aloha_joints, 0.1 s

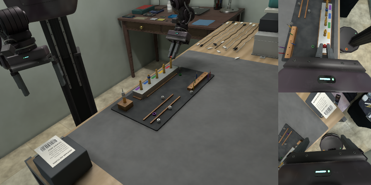R joints 10 -4 -24 113 2 -113 32, 461 -53 220, 16 7 -99, -16 -98 -10, 110. L joints 35 105 -104 92 0 46 -147, 221 502 93, 33 -56 -76, -86 -51 0, 12. Torso joints 835. Base. Camera 1133 91 539, -82 20 -54, 31 94 -13
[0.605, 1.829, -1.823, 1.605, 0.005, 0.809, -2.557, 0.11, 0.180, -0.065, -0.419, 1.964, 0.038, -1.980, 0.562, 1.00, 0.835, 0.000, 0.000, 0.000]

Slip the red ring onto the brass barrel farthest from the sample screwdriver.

[0.604, 1.824, -1.826, 1.606, 0.005, 0.792, -2.553, 0.00, 0.178, -0.065, -0.419, 1.967, 0.038, -1.981, 0.561, 1.00, 0.835, 0.000, 0.000, 0.000]
